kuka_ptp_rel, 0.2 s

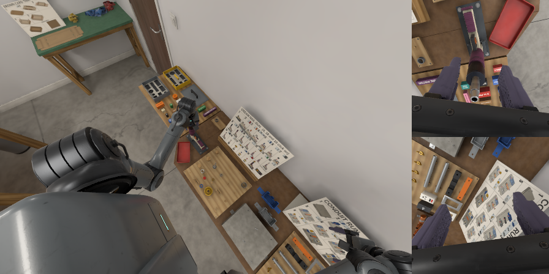R joints 19 10 9 93 16 -114 21, 511 -392 389, 0 0 -100, 74 67 0, 94. L joints -3 -1 29 109 1 -105 39, 361 426 303, 0 0 -100, -93 36 0, 58. Torso joints 745. Base. Camera 195 48 1053, 24 33 -91, 81 -59 0

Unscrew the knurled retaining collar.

L: PTP_REL {A1 4.43, A2 2.09, A3 3.74, A4 -2.76, A5 -1.03, A6 -2.01, A7 -5.90}
